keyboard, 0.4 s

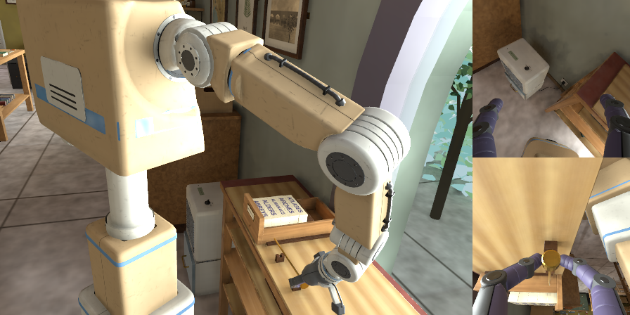R 199 602 637, -16 81 56, -96 0 -27, 18, tips 0 -18 145, 0 17 146. L -194 467 1277, 44 77 47, 87 -25 -42, 126, tips 0 74 146, 0 -74 147. Base. Camera 667, 2 40 92, 100 -5 0

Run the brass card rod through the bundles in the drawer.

R> a49 r64 w21 i1 e17 x15
